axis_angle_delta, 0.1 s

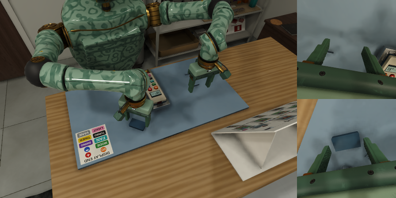R 611 -48 846, 0 0 -100, -72 -69 0, 71. L 597 232 894, 0 0 -100, -6 -100 0, 70. Base. Camera 989 -180 1468, -57 27 -78, 42 91 0

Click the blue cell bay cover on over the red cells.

right position: 0.1 0.0 -1.3; rotation: 0.91 0.33 -0.25 0.2
left position: 0.0 0.0 0.0; rotation: 0.82 0.56 0.14 0.1
base: 0.0 0.0 0.0
